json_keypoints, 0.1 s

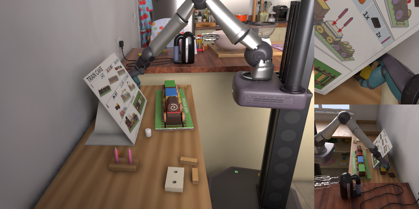R 684 -27 44, 5 -25 -97, 99 17 0, 46, tips 15 13 124, 23 74 126, 7 73 125, -9 40 64, -21 39 58. Base. Camera 203 1124 494, 26 -88 -40, -96 -27 -4
{"arm": {"points": [678.5, 3.9, 159.7, 651.5, -32.2, 43.7, 716.5, -20.9, 43.9], "thumb": [15.0, 12.7, 124.2], "index": [23.4, 74.0, 125.7], "middle": [6.6, 73.4, 125.4], "ring": [-9.5, 40.3, 64.0], "little": [-21.3, 39.3, 58.0]}, "base": [0.0, 0.0, 0.000]}

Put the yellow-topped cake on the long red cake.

{"arm": {"points": [678.7, 3.9, 159.8, 659.5, -30.8, 43.8, 708.8, -22.2, 43.9], "thumb": [14.9, 17.0, 123.8], "index": [23.4, 70.9, 124.7], "middle": [6.6, 69.9, 124.4], "ring": [-9.5, 40.3, 61.7], "little": [-20.5, 39.2, 55.6]}, "base": [-0.1, 0.1, 0.000]}
